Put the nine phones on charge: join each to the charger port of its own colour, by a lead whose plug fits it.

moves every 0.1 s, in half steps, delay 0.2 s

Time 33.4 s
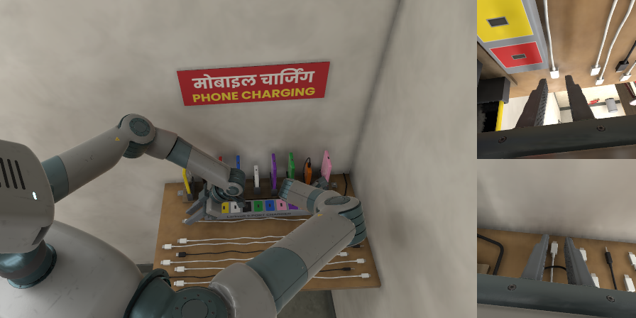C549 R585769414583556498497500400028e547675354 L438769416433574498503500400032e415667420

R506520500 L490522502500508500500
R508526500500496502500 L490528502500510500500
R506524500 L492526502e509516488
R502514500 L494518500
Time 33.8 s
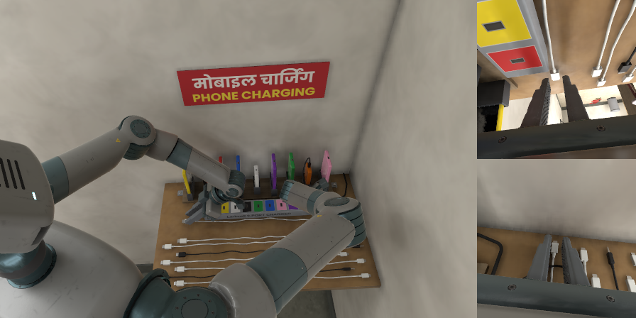C549 R586772415583556499499500400019e547677353 L437772416433574500500500400023e415669419

R500508498
R498502498
L498500498
R498498498500500498481 L498500498502500500477
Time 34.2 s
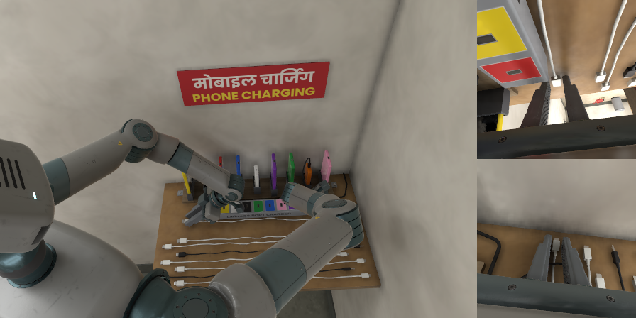C549 R587774415583556499499500400019e546678353 L437774416433574501498500400023e416670418

hold
L498500498
hold
hold
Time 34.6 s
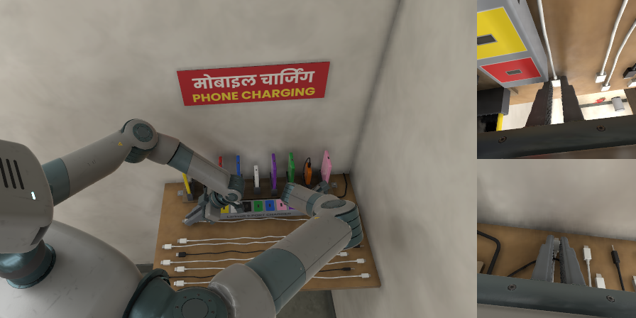C549 R587774415583556499499500400011e546679353 L437774416433574502498501400015e417670418

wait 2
R496488500500500496500 L500490498500500502500
R494472500500500494500 L502476498500500504500
R484444499500500502500 L512452499500500498500
R476418499501498512500 L524434497501500488500
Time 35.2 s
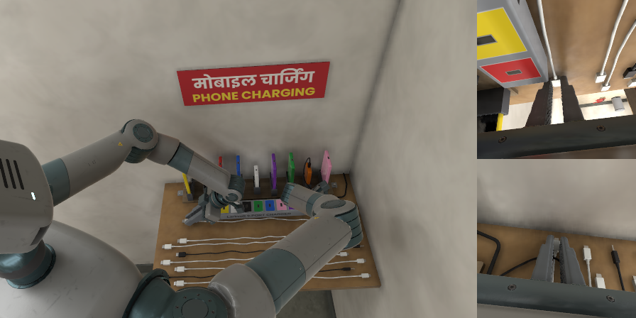C549 R586773415583555499499500400011e546678353 L437774416432574501498500400015e417670418

R464400500501498528500 L542426494503500472500
R454394502502498538500 L560428491504498460500e472420537
R444392507502500546500 L585434490504498454500
R433394513504500548500e547410468 L605440487504498452500
